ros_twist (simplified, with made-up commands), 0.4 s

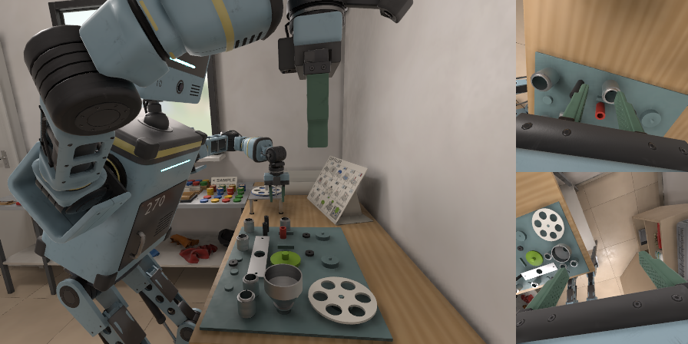R 569 -348 494, 0 0 -100, 0 -100 0, 110. L 408 421 145, -1 1 -100, 99 14 -1, 42. Base. Camera 563 -689 517, -21 96 -21, 98 20 -4

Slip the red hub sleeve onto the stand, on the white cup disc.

right_twist: {linear: {x: 0.000, y: 0.000, z: 0.000}, angular: {x: 0.00, y: 0.00, z: 0.00}}
right_gripper: {position: 0.110}
left_twist: {linear: {x: 0.068, y: -0.193, z: -0.104}, angular: {x: 0.00, y: 0.00, z: 0.00}}
left_gripper: {position: 0.042}
cmd_vel: {linear: {x: 0.000, y: 0.000}, angular: {z: 0.000}}
